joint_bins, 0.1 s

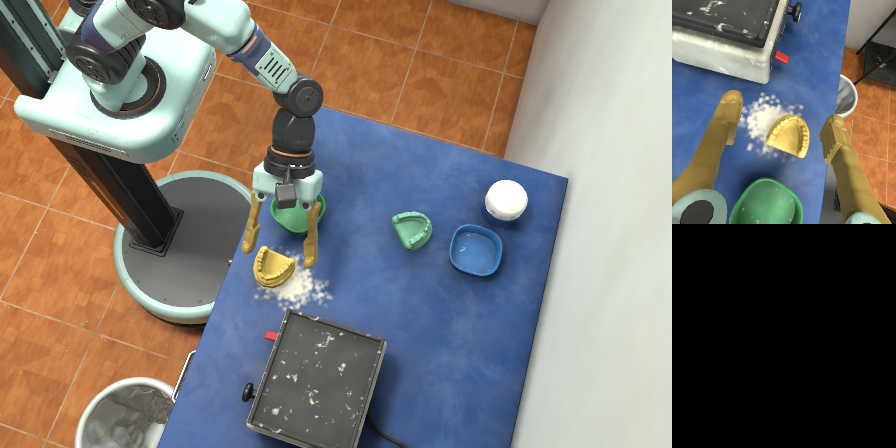R joints 3 30 109 117 -52 133, 371 -173 101, 10 -71 -70, -100 -5 -9, 76. Torso joints 724. Camera 526 -428 978, -10 34 -94, 95 31 1

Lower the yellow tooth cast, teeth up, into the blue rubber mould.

126 137 122 132 121 131 194 128
